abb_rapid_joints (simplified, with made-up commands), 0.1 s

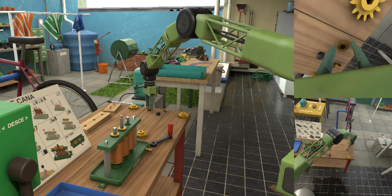R joints 14 73 55 0 52 -81, 1090 -261 20, 0 0 -100, 92 -39 0, 48. Torso joints 775. Base. Camera 26 750 524, 70 -65 -29, -68 -73 0
MoveAbsJ [14.2,73.1,55.3,-0.2,51.7,-81.2], v10, fine, tool0;
g_MoveTo 47.8;
Set_torso [774.9];
Set_base [0.0,0.0,0.0];

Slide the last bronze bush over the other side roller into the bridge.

MoveAbsJ [14.1,73.4,55.3,-0.2,51.5,-81.2], v60, fine, tool0;
Set_base [0.1,-0.1,0.0];
